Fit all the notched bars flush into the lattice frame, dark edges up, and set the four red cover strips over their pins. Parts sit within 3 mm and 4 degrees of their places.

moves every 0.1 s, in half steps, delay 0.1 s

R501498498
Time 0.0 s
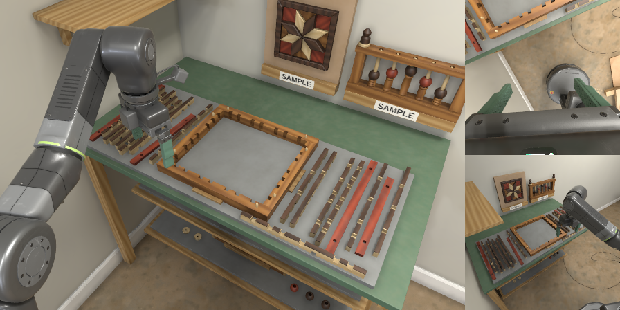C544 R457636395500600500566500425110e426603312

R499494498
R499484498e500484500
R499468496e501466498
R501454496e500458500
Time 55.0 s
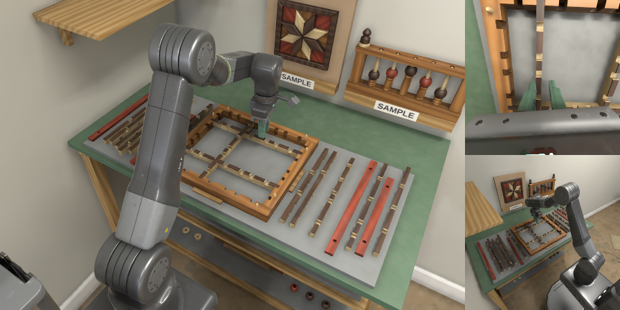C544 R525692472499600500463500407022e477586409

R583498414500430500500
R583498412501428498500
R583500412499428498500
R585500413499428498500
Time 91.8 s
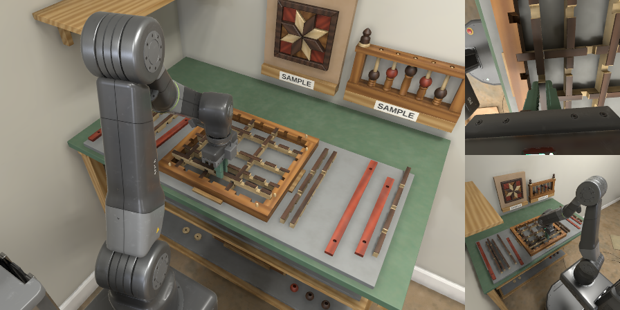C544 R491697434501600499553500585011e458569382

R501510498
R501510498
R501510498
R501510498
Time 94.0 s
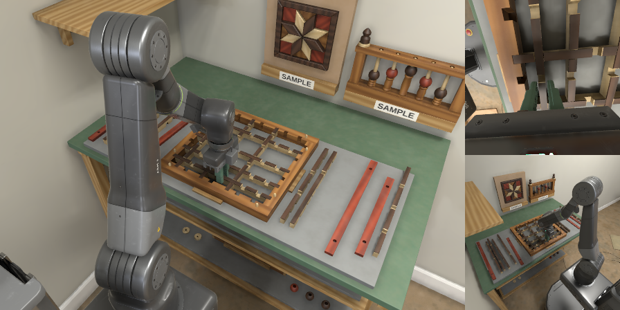C544 R492701434500600499553500585021e460571386

hold
hold
hold
R499484496
R499468498502502501500
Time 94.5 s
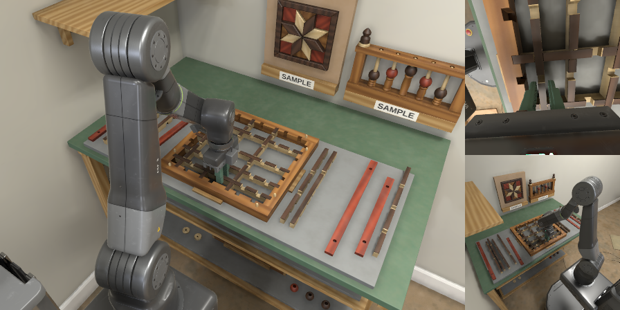C544 R491701434500600499553500585019e460571386

R489454503502506501500
R476452514500512500495
R448466532500524500500
R423488548500538500500
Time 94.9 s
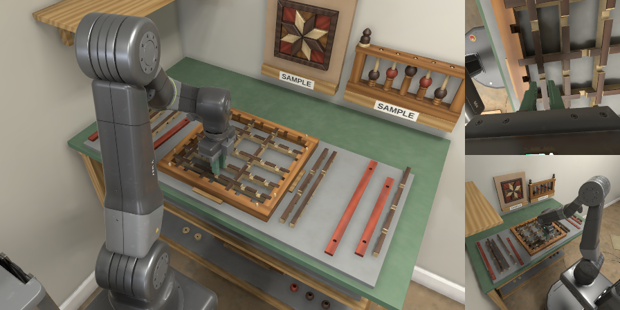C544 R488692437500600500559500581019e457568380

R404498559500548500500
R394500563499552502500
R392500565501554502500
R391500567502554501500
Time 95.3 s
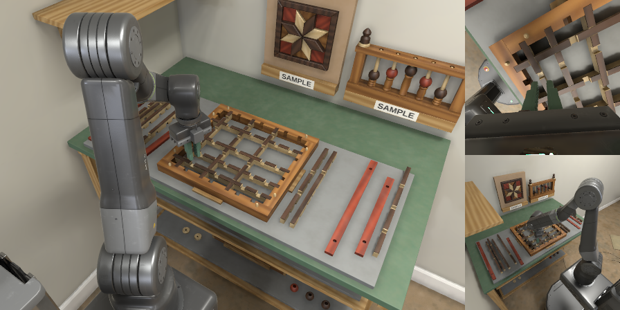C544 R467692449501600499583500556014e450569384

R391500567502554501500
R393500567501554502500
R394500565499554502500
R393500567499554502500
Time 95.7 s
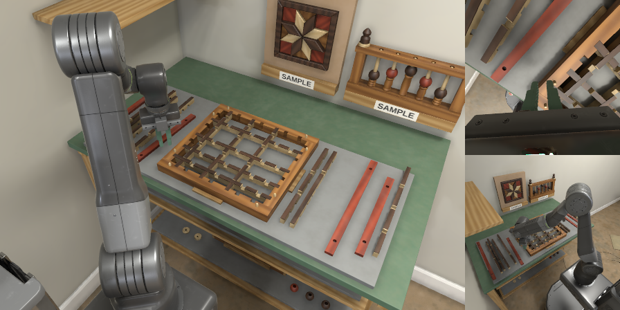C544 R445692464501600500598499519014e442573392

R391500567501554502500
R394498565501554502500
R394498563502554501500
R396502564502552501500
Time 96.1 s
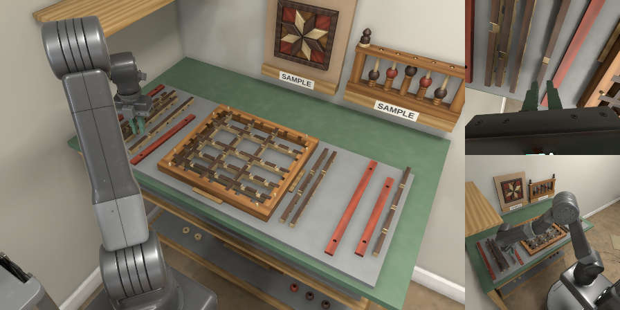C544 R422692479500600499598499480014e431579402

R406514558501548502500
R421526547501540502500
R449528530502526501500
R473520516502514501500
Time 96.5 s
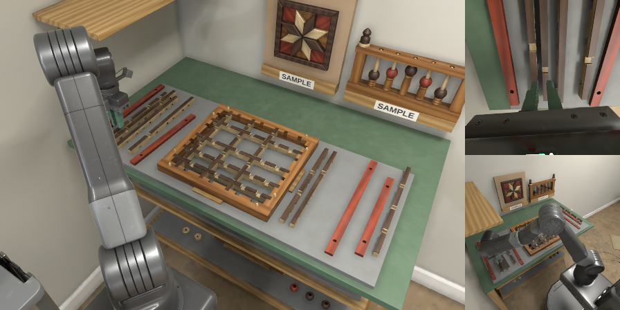C544 R403696490500600500586499450014e421588411

R493510504
hold
hold
hold
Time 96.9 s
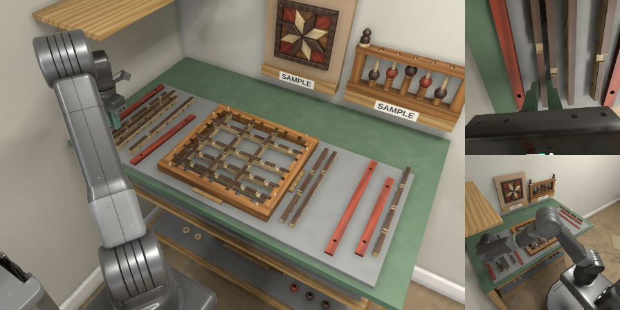C544 R401698492500600500584500446014e418591414

hold
hold
hold
R502496499
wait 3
R502490501500496500500
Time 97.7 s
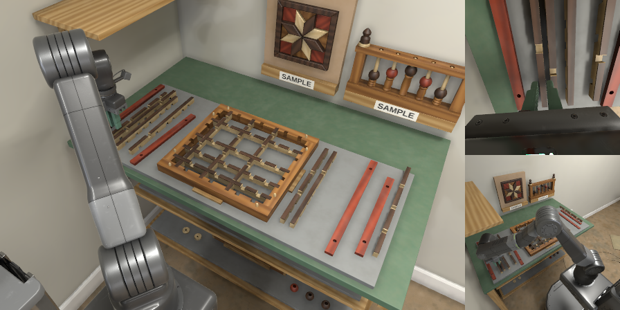C544 R401698492500600500584500446014e419591414

R505482503500486500500
R512482516500466500500
R518486527500444500540
R524492535500426500540
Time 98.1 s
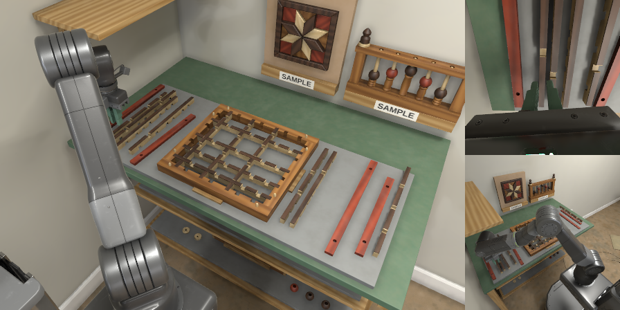C544 R403695494500600500593500462014e419591414

R529496541500416500540
R530500543500412500540
R528500543500410500540
R530498543500410500530
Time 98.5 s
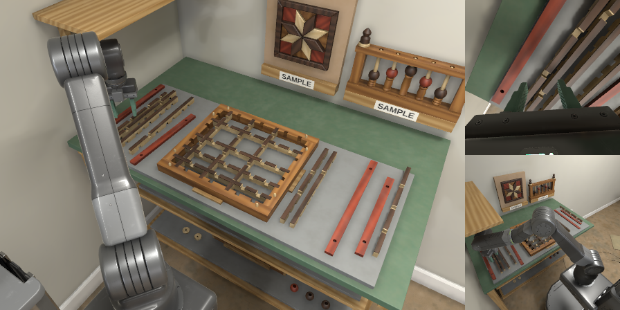C544 R408694503500600500597500523063e422595420

R528498543500412500500
R527506538500422500500
R521512530502434501500
R516514519502454499500
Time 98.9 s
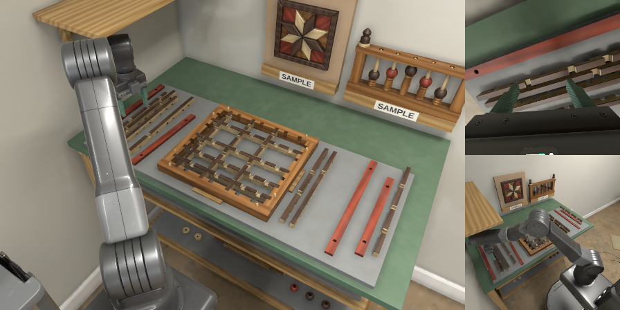C544 R414696512500600499567501574082e424601426

R508510508502476499500
R502504501500490500500
hold
R501498498
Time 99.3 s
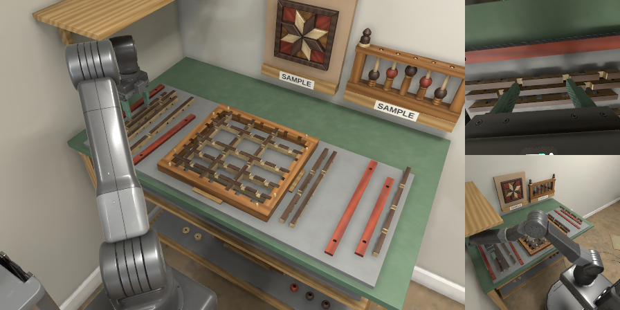C544 R416698514500600500554500584082e424604429

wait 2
R501502498
R501506498
R501510498
R501508498
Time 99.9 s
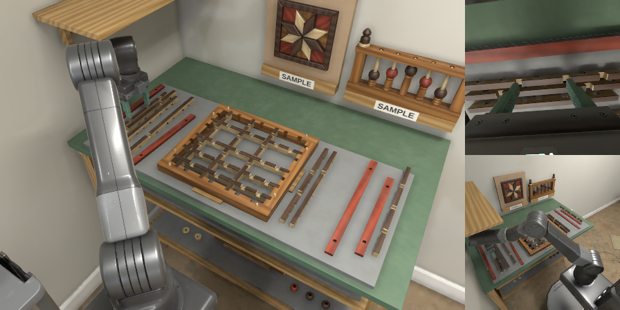C544 R416698515500600500554500584082e424604429

R501508496
R501508496502500501500
R501508498
R501508498
